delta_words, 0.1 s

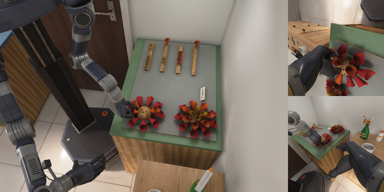R -275 892 289, -4 72 70, 98 -10 16, 96, tips 15 -12 123, 21 106 124, 4 106 125, -13 107 122, -28 104 102. L -102 980 572, 70 67 22, 34 -60 73, 20, tips 15 -23 124, 15 -70 125, 7 -45 65, -10 -41 58, -22 -40 52. Base. Camera 1066, -4 83 56, 100 5 0

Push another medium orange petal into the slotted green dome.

L open 4t500503500i500496500m499500506r500501506l500501503 B500500500
